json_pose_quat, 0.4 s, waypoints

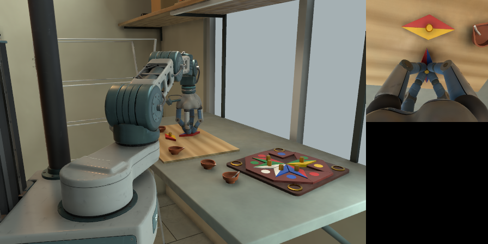R 333 665 37, 2 5 -100, 34 94 5, 10, tips 0 -15 158, 14 0 158, 0 14 158, -15 0 158. Base. Camera 175 -570 368, 10 97 -23, 99 -11 -2
{"arm": {"position": [0.333, 0.665, 0.037], "rotation": [0.007, 0.175, 0.984, 0.027], "gripper": 0.010, "thumb": [0.000, -0.015, 0.158], "index": [0.014, 0.000, 0.158], "middle": [0.000, 0.014, 0.158], "ring": [-0.015, 0.000, 0.158]}, "base": [0.000, 0.000, 0.000]}

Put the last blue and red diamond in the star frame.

{"arm": {"position": [0.334, 0.665, 0.045], "gripper": 0.000, "thumb": [0.000, -0.010, 0.155], "index": [0.007, 0.000, 0.154], "middle": [0.000, 0.005, 0.154], "ring": [-0.007, 0.000, 0.153]}}
